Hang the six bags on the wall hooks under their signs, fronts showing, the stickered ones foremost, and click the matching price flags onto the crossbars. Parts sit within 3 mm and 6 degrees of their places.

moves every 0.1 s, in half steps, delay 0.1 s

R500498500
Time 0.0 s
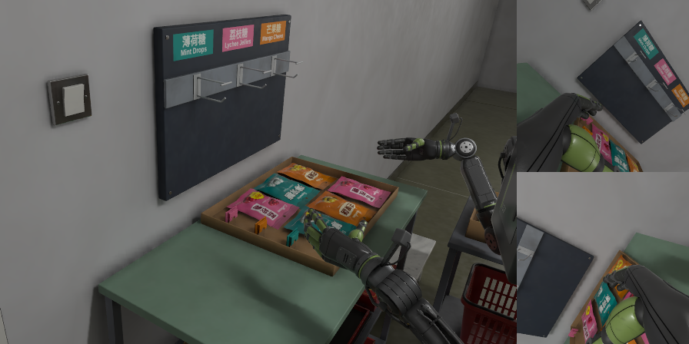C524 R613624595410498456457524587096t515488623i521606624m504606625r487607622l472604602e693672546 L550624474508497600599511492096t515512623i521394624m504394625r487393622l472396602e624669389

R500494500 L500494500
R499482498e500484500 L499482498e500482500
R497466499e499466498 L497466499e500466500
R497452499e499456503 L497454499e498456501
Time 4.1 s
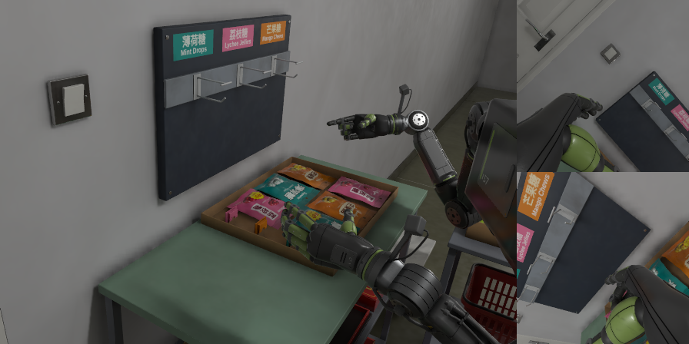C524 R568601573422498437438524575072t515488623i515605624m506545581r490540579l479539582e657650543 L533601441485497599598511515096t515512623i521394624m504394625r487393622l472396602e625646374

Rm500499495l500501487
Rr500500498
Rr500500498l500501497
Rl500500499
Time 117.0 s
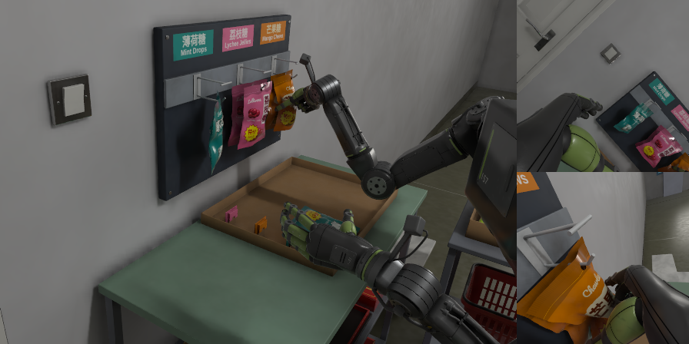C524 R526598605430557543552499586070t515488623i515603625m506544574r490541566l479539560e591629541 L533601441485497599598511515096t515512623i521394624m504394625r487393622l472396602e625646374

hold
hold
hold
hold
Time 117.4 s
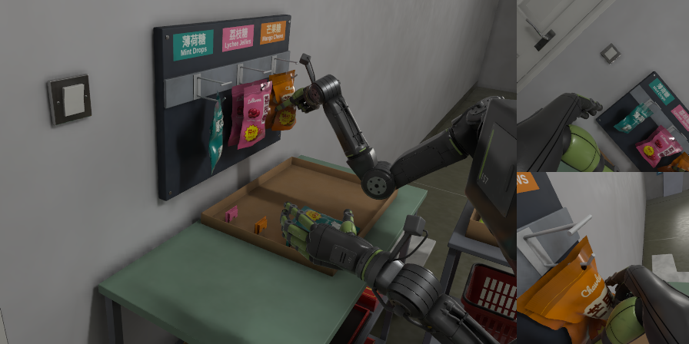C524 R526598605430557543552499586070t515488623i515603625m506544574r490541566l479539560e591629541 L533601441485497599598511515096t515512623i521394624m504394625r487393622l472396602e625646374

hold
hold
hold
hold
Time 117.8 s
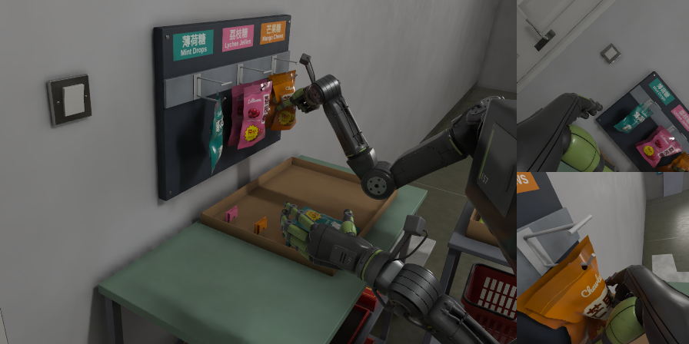C524 R526598605430557543552499586070t515488623i515603625m506544574r490541566l479539560e591629541 L533601441485497599598511515096t515512623i521394624m504394625r487393622l472396602e625646374

hold
hold
hold
hold
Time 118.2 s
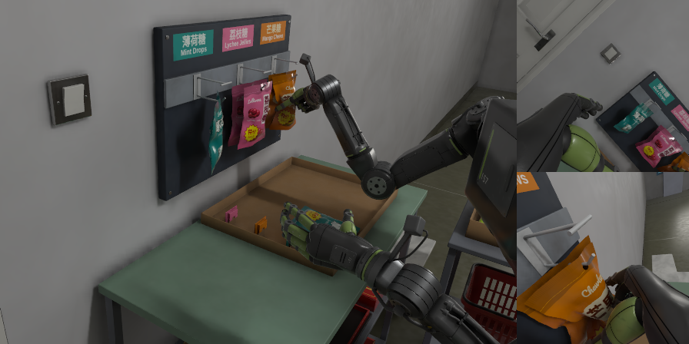C524 R526598605430557543552499586070t515488623i515603625m506544574r490541566l479539560e591629541 L533601441485497599598511515096t515512623i521394624m504394625r487393622l472396602e625646374

hold
hold
hold
hold
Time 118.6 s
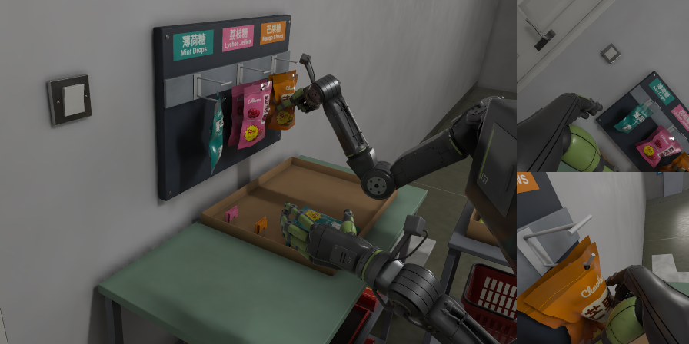C524 R526598605430557543552499586070t515488623i515603625m506544574r490541566l479539560e591629541 L533601441485497599598511515096t515512623i521394624m504394625r487393622l472396602e625646374

hold
hold
hold
hold
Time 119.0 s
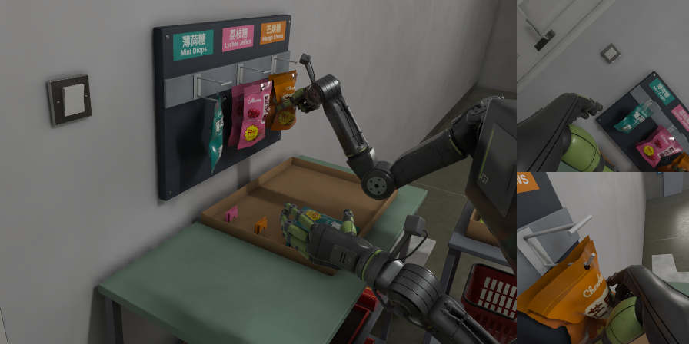C524 R526598605430557543552499586070t515488623i515603625m506544574r490541566l479539560e591629541 L533601441485497599598511515096t515512623i521394624m504394625r487393622l472396602e625646374

hold
hold
hold
hold
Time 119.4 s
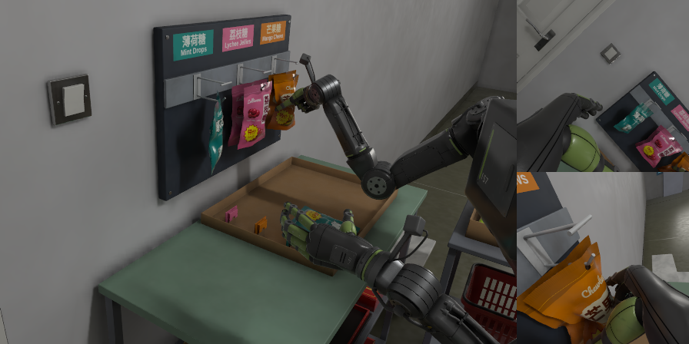C524 R526598605430557543552499586070t515488623i515603625m506544574r490541566l479539560e591629541 L533601441485497599598511515096t515512623i521394624m504394625r487393622l472396602e625646374

hold
hold
hold
hold
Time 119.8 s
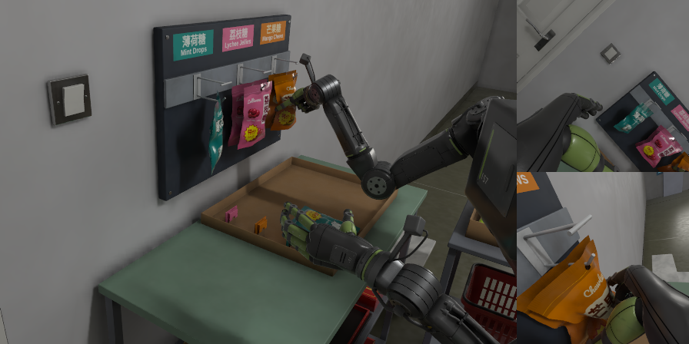C524 R526598605430557543552499586070t515488623i515603625m506544574r490541566l479539560e591629541 L533601441485497599598511515096t515512623i521394624m504394625r487393622l472396602e625646374

hold
hold
hold
hold
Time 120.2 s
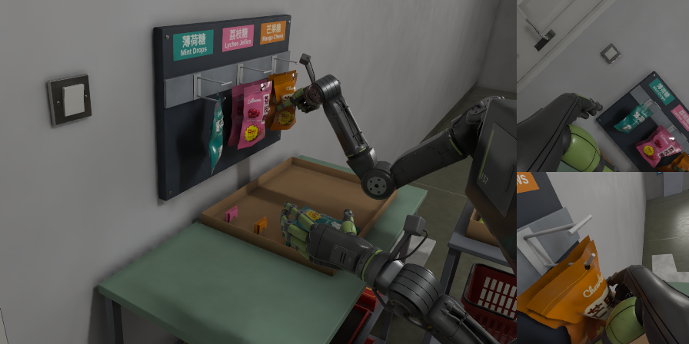C524 R526598605430557543552499586070t515488623i515603625m506544574r490541566l479539560e591629541 L533601441485497599598511515096t515512623i521394624m504394625r487393622l472396602e625646374

hold
hold
hold
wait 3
R507496496
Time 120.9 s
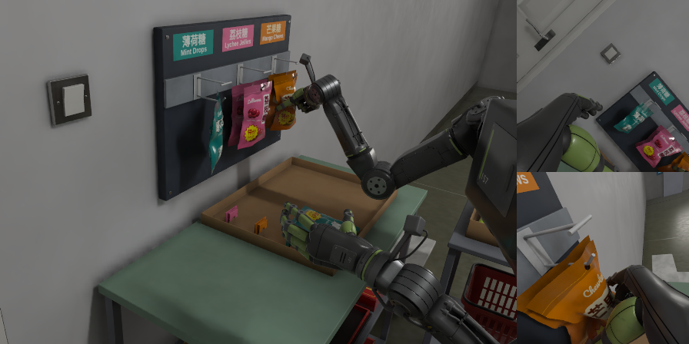C524 R526598605430557543552499586070t515488623i515603625m506544574r490541566l479539560e591629541 L533601441485497599598511515096t515512623i521394624m504394625r487393622l472396602e625646374

R515496493
R523498487
R532500482
R542500472502500499500
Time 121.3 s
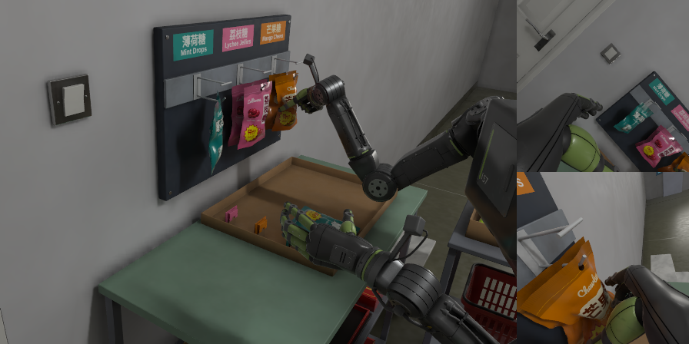C524 R530598603430557543552499586070t515488623i515603625m506544574r490541566l479539560e592630540 L533601441485497599598511515096t515512623i521394624m504394625r487393622l472396602e625646374

R546502467503496497500e532528502
R539508458513488488500e546534513
R530514455522480476500e554536510
R521526452525472465500e554532512
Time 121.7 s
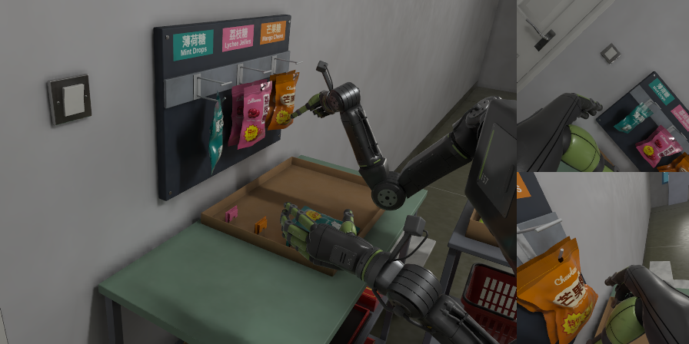C524 R539600594432560542544486589070t515488623i515603625m506544574r490541566l479539560e602639541 L533601441485497599598511515096t515512623i521394624m504394625r487393622l472396602e625646374

R514536452524466455500e554526519
R515538453522462449500e550518524
R517534455517460447500e542510529
R517532455513456448500e535504531
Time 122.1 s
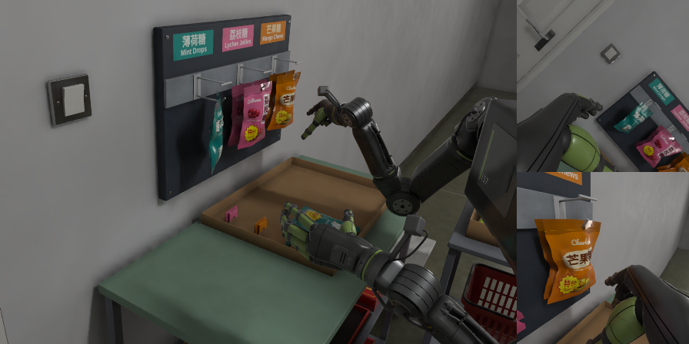C524 R543609583446576536508462592070t515488623i515603625m506544574r490541566l479539560e613643546 L533601441485497599598511515096t515512623i521394624m504394625r487393622l472396602e625646374

R517530455512452450500e532500530
R513534454510450453500e530500528
R509536455509448455500e528498529
R505534455510444459500e525496528
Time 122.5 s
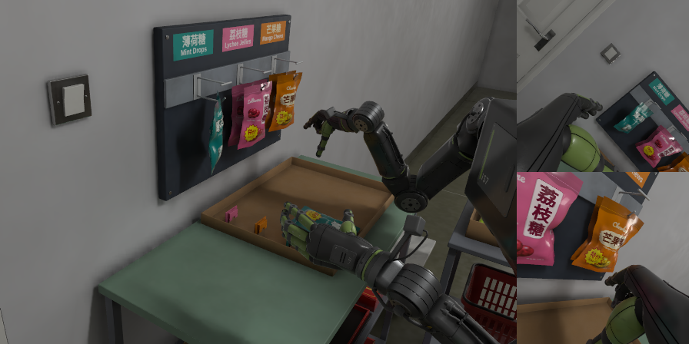C524 R546617573465590527459459582070t515488623i515603625m506544574r490541566l479539560e620643552 L533601441485497599598511515096t515512623i521394624m504394625r487393622l472396602e625646374

R502532453510442463500e525494528
R497534457506440467500e527490533
R492536463505438469500e528482542
R487542471504438472500e527482540
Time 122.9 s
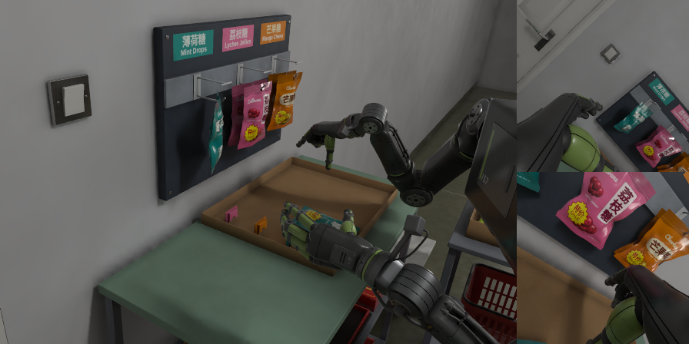C524 R545625563479596520419471551070t515488623i515603625m506544574r490541566l479539560e625640559 L533601441485497599598511515096t515512623i521394624m504394625r487393622l472396602e625646374

R483546474505436475500
R485542471507434481500
R490536468508434487500
R505530463510432493500
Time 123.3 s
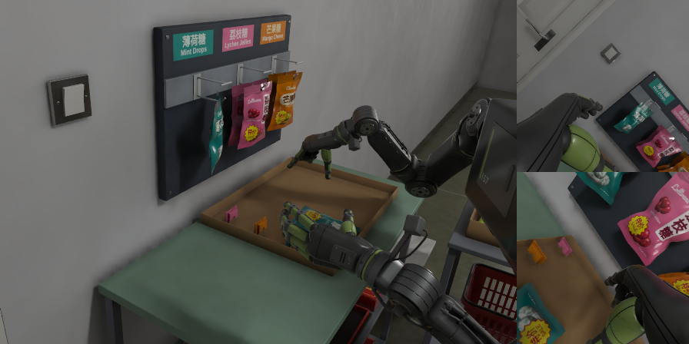C524 R543635556485597518401484503070t515488623i515603625m506544574r490541566l479539560e631637566 L533601441485497599598511515096t515512623i521394624m504394625r487393622l472396602e625646374

R518526459510432499500
R529522458512432505500
R532522456516432505500e551484524
R530528455521434506500e542484520
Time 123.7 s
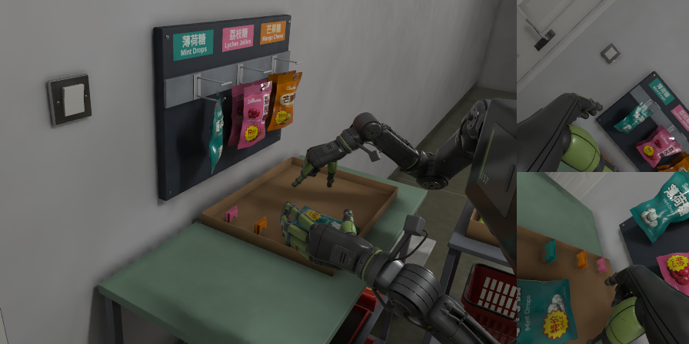C524 R547640548476595518410485458070t515488623i515603625m506544574r490541566l479539560e639634571 L533601441485497599598511515096t515512623i521394624m504394625r487393622l472396602e625646374

R526532456523436505500e532480521
R523542461524440503500
R520550469523450501500
R509548482516470497500
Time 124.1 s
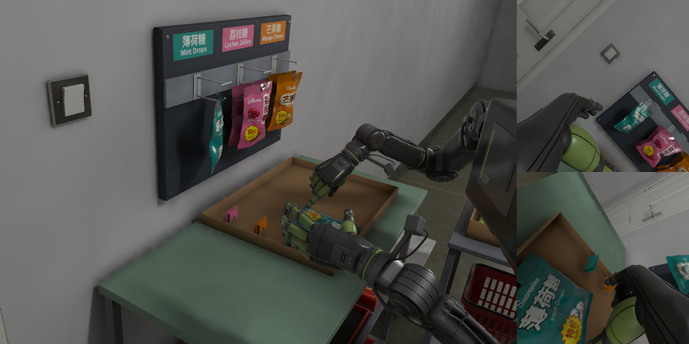C524 R552648539464591521440494420070t515488623i515603625m506544574r490541566l479539560e646630576 L533601441485497599598511515096t515512623i521394624m504394625r487393622l472396602e625646374

R501536496507486496500
R498518501
hold
hold
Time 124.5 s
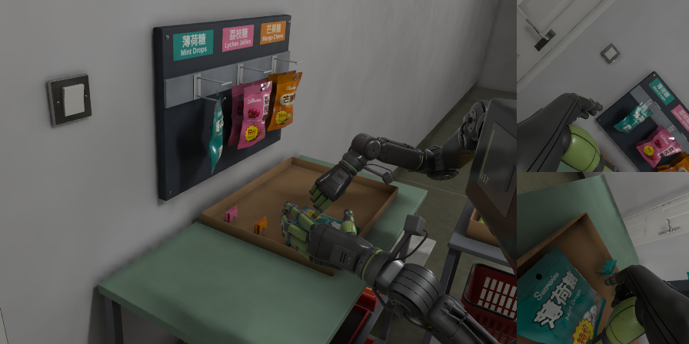C524 R552655538464591521448499415070t515488623i515603625m506544574r490541566l479539560e646629577 L533601441485497599598511515096t515512623i521394624m504394625r487393622l472396602e625646374

R502498499
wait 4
R502510499
R503526497
R505540496502500499500
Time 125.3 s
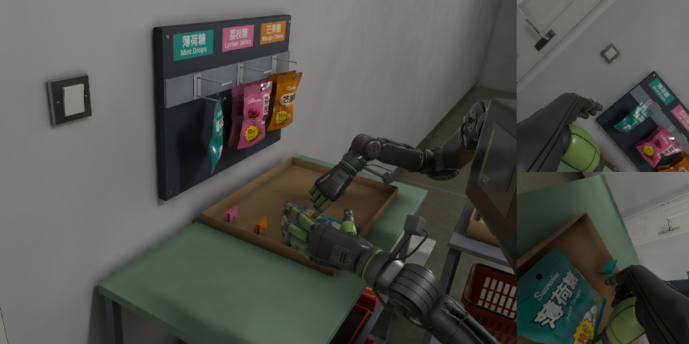C524 R552656538464591521448499415070t515488623i515603625m506544574r490541566l479539560e647629576 L533601441485497599598511515096t515512623i521394624m504394625r487393622l472396602e625646374

R507546496
R505542496
R504534499500498500500
R502524499e507510489
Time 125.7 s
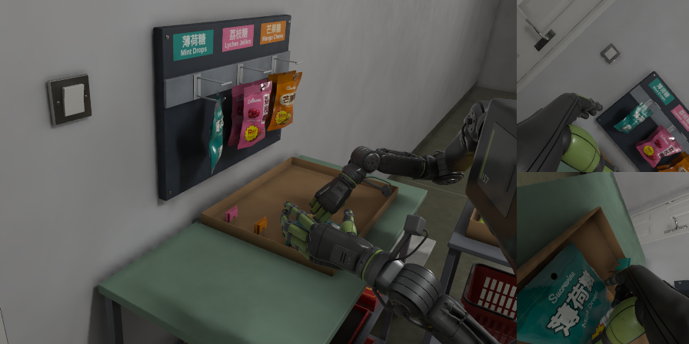C524 R553666537464591522448500415070t515488623i515603625m506544574r490541566l479539560e650632574 L533601441485497599598511515096t515512623i521394624m504394625r487393622l472396602e625646374

R502514499
R502506499
Ri500503499
Rt502500500i500504499
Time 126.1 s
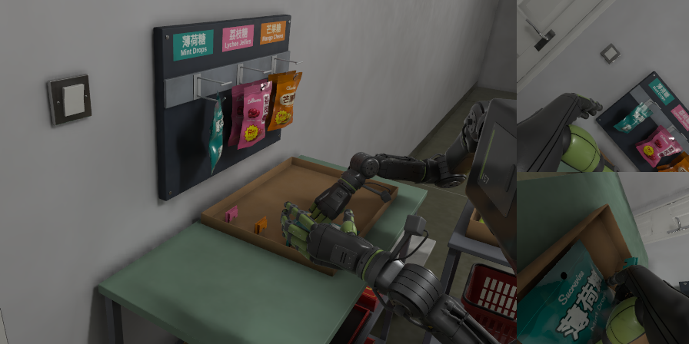C524 R553669537464591522448500414071t514488623i515604624m506544574r490541566l479539560e651633572 L533601441485497599598511515096t515512623i521394624m504394625r487393622l472396602e625646374

R500502500t502511502i500495501
Rt502517502i500489502
Ri500488501
Rt501514501i500491500
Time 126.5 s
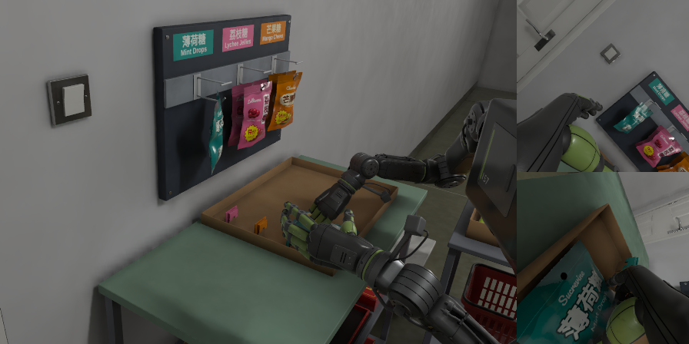C524 R553669537464591522448500414062t513494624i515599626m506544574r490541566l479539560e650633572 L533601441485497599598511515096t515512623i521394624m504394625r487393622l472396602e625646374

Rt501499500
Ri501489500
Ri501487500
Ri501487500
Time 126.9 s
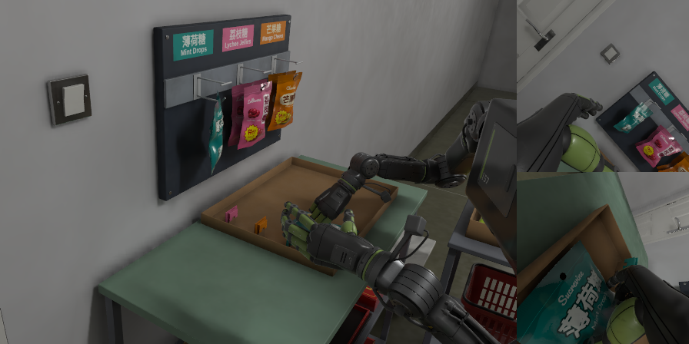C524 R553669537463591522449500414056t513497624i514594625m506544574r490541566l479539560e651633572 L533601441485497599598511515096t515512623i521394624m504394625r487393622l472396602e625646374

Ri501487500
Ri501486501
Rt501503501i501494501
Rt501511501i502492500m500500499r500500499l500500499
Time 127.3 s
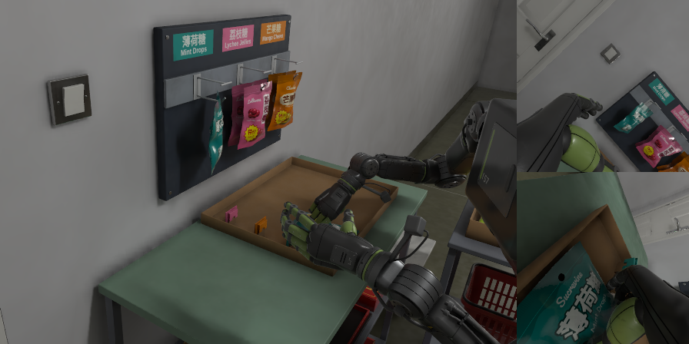C524 R553669537463591521449499414053t514495624i513584625m506544574r490541566l479539560e651633572 L533601441485497599598511515096t515512623i521394624m504394625r487393622l472396602e625646374

Rt502520501i503485498m500500497r500500497l501500497
Rt502524501i503479498
Rt502523499i503479497m500500497r500500497l501501497
Rt502520498i502481497m500500497r500500497l501500497
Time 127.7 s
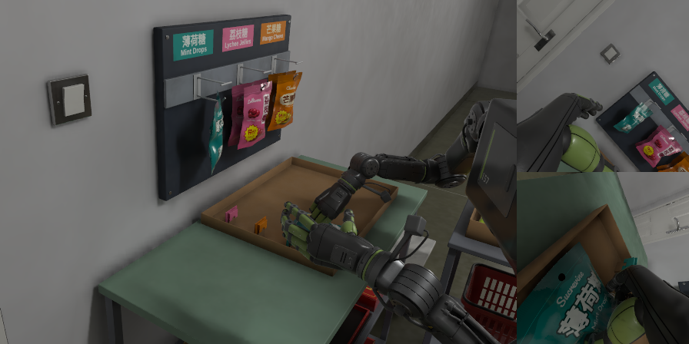C524 R553669537463590521448499414035t514509625i515574625m506544572r490541563l479539557e651633572 L533601441485497599598511515096t515512623i521394624m504394625r487393622l472396602e625646374

Rt503519497i502484496m500500497
Rt503518497i502484497m500500497r500500497l500500498
Rt503518497i502486497m500500497l500500498
Rt502511498i500493499m500500497r500501497l500500498
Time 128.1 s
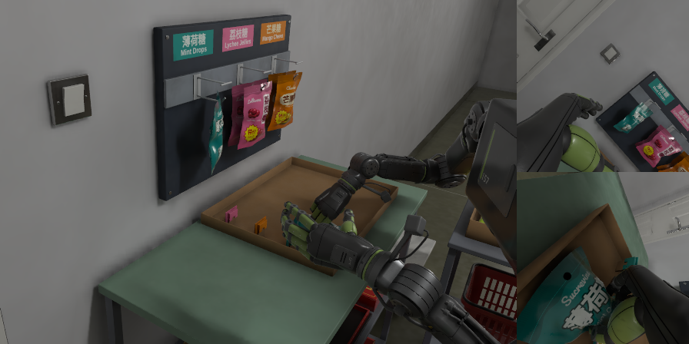C524 R553669537464591522448500414016t513521624i517559622m506544568r491540560l479539554e651633572 L533601441485497599598511515096t515512623i521394624m504394625r487393622l472396602e625646374

Rt502502500i499501502m500500497l500501498
Rt502496501i498508503m500501498
Rt502497501i499507503m500500502r499501502l500501501
Rt501500500i499505502m500500505r499500504l500500504
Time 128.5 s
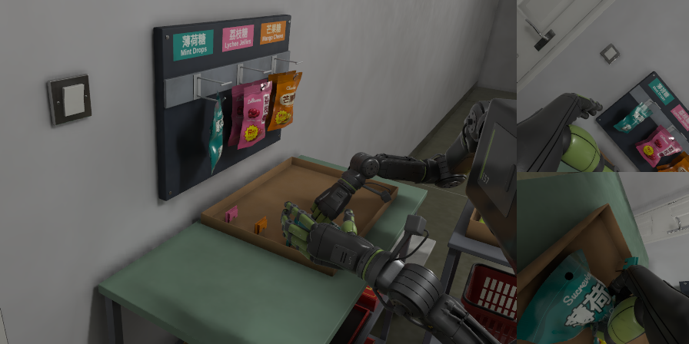C524 R553669537464591522448500414012t514523624i517556623m506544564r491541558l479540552e650633572 L533601441485497599598511515096t515512623i521394624m504394625r487393622l472396602e625646374

Rm500499506r500499505l500499504
Rt501501500m500500505l500499503
Rr500500502l500499502
R500500500m500500502
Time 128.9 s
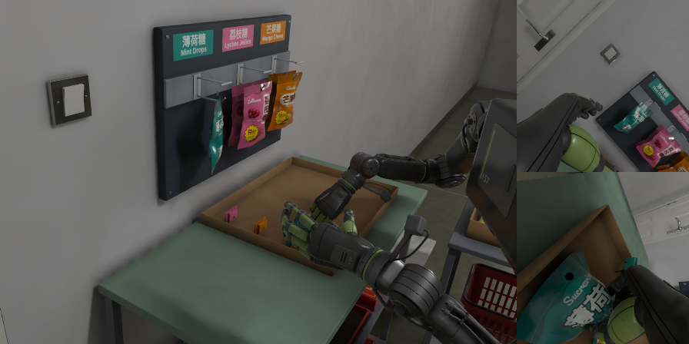C524 R553669537463591522448500414013t514522624i516557624m506544570r490541563l478539557e651633572 L533601441485497599598511515096t515512623i521394624m504394625r487393622l472396602e625646374

R500494500m500500502r500500501
R500484500l501500501
R500472500
R499462498
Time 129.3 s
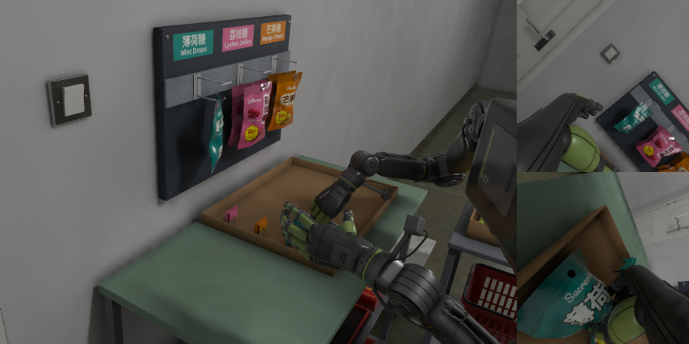C524 R553666537464591522449500414016t515521624i516561625m506544572r490541564l479539558e650632573 L533601441485497599598511515096t515512623i521394624m504394625r487393622l472396602e625646374

R499456498
R501454497
R502458499
R500470500
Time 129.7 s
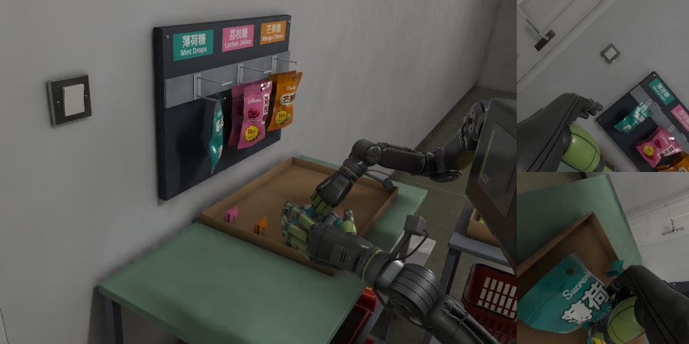C524 R553658537464591522449500414015t515522624i516561625m506544572r490541564l479539558e648630575 L533601441485497599598511515096t515512623i521394624m504394625r487393622l472396602e625646374

R500482500
R502490499
R501494497
hold
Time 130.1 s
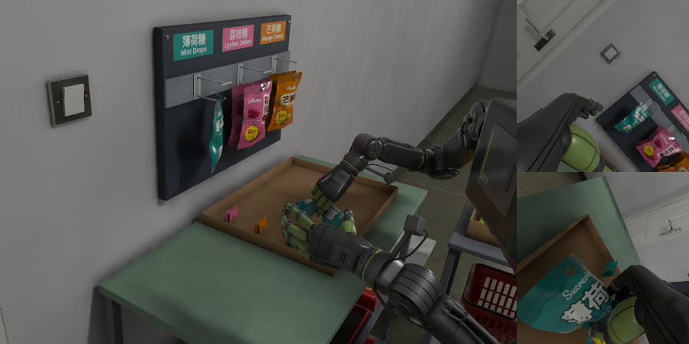C524 R553655537464591522449500414015t515522624i516561625m506544572r490541564l479539558e647628577 L533601441485497599598511515096t515512623i521394624m504394625r487393622l472396602e625646374

hold
hold
R501484497499504503500
R498468494494510502500
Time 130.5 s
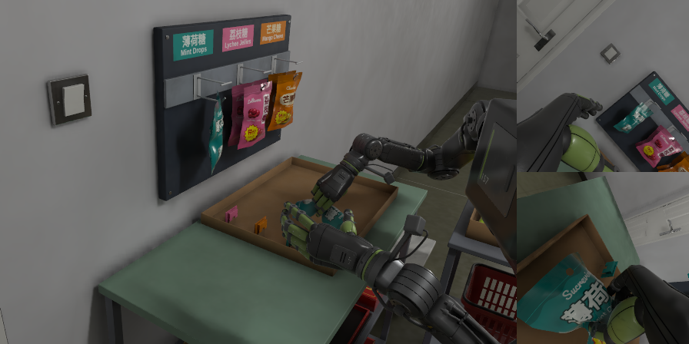C524 R553654537464591522448499415015t515522624i516561625m506544572r490541564l479539558e647629577 L533601441485497599598511515096t515512623i521394624m504394625r487393622l472396602e625646374

R480456490484524495500
R458448488472542490500e439528471
R446448488469556487500e420532460
R443450491470562484500e409524457
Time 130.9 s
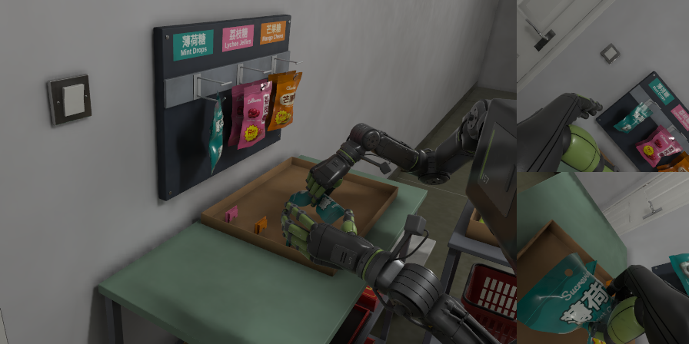C524 R547645535473595515430491430015t515522624i516561625m506544572r490541564l479539558e640631574 L533601441485497599598511515096t515512623i521394624m504394625r487393622l472396602e625646374

R443452491476564482500e405512456
R445454492481568485500e405504452
R453452483486570494500
R463450470489570504500
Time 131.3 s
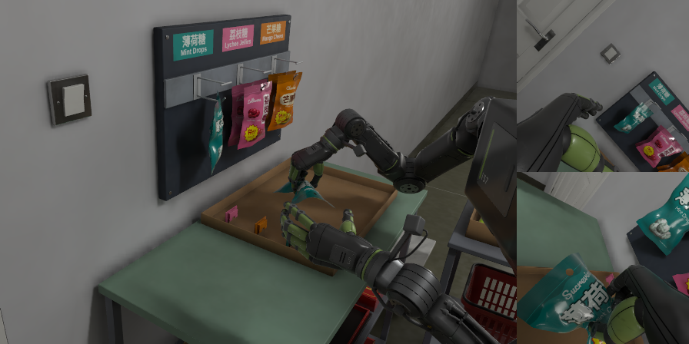C524 R534635532490599506402492480015t515522624i516561625m506544572r490541564l479539558e615635561 L533601441485497599598511515096t515512623i521394624m504394625r487393622l472396602e625646374

R478446450488568516500
R489444437488564529500
R492446433489558539500
R484446436488556543500
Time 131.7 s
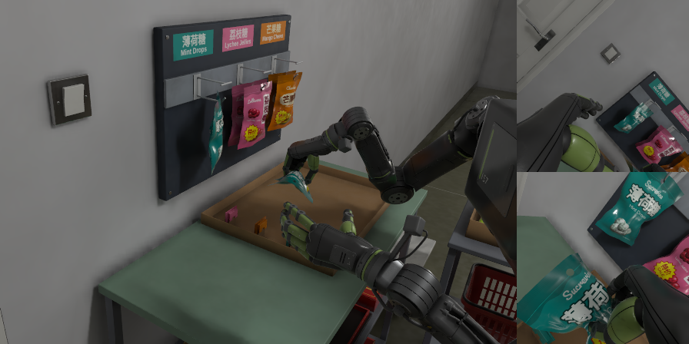C524 R529624522478597504406478524015t515522624i516561625m506544572r490541564l479539558e605637550 L533601441485497599598511515096t515512623i521394624m504394625r487393622l472396602e625646374

R469446443487556544500
R457444451483554545500
R450446459479552546500
R446448469475550548500
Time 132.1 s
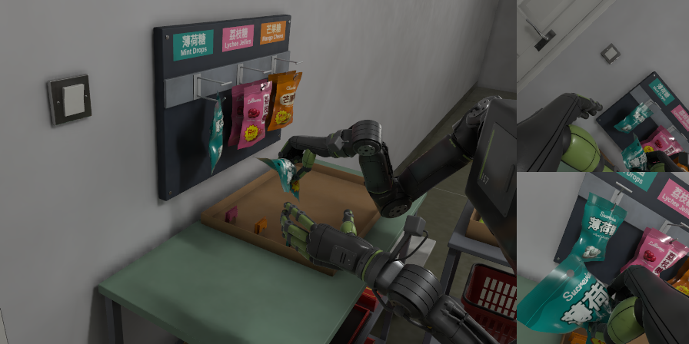C524 R521612510450586507435457563015t515522624i516561625m506544572r490541564l479539558e598638532 L533601441485497599598511515096t515512623i521394624m504394625r487393622l472396602e625646374

R450456488474550546500e469482441
R454464508475554541500e463470463
R454466521470554539500e450452482
R451462524465554534500e438434490
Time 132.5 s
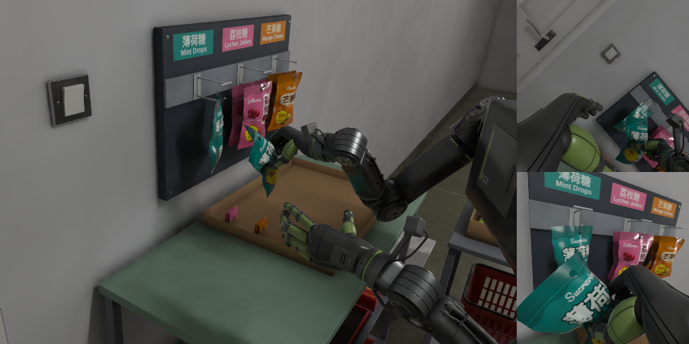C524 R508603508429569516480458589015t515522624i516561625m506544572r490541564l479539558e590633519 L533601440485497599598511515096t515512623i521394624m504394625r487393622l472396602e625646374

R449462524460554525500e433416485
R452458519456550520500e436406476
R456458520461546514500
R460464519466538506500
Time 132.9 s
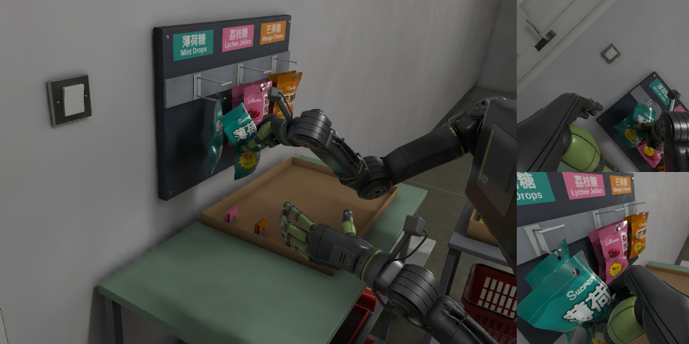C524 R496595513426562526523487597015t514522624i516561625m506544572r490541564l479539558e576616515 L533601441485497599598511515096t515512623i521394624m504394625r487393622l472396602e625646374

R469474516478524503500
R478482517490512501500e483454499
R490490514e491476511
hold
